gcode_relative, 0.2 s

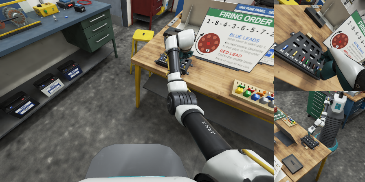R 676 -303 74, -6 -8 -99, 83 -55 0, 14, tips 15 26 124, 15 68 125, 6 44 74, -10 40 65, -22 39 59. Base. Camera 103 -4 530, 59 -1 -81, -1 -100 0

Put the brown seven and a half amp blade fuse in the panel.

G91 G1 X-0.5 Y0.0 Z2.4 A2.8 B-1.7 C0.0 S14.3
